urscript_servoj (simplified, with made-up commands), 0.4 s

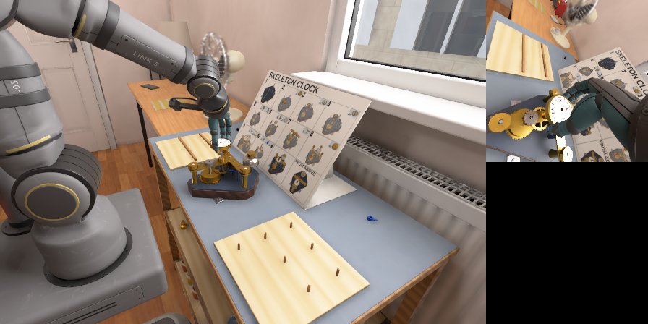R joints 10 -11 18 131 46 35 -69, 395 133 138, 2 1 -100, 70 71 2, 54, tips 12 5 104, 20 72 105, 5 72 105. Torso joints 450. Base. Camera 154 -435 428, 41 76 -50, 88 -47 1
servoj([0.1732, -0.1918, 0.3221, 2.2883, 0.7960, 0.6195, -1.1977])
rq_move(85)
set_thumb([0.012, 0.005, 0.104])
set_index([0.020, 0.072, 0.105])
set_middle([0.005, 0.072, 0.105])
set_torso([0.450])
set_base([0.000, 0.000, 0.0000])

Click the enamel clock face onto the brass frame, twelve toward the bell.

servoj([0.1705, -0.1823, 0.3242, 2.2892, 0.7999, 0.6085, -1.2024])
rq_move(132)
set_thumb([0.013, 0.010, 0.105])
set_index([0.020, 0.070, 0.105])
set_middle([0.005, 0.069, 0.105])
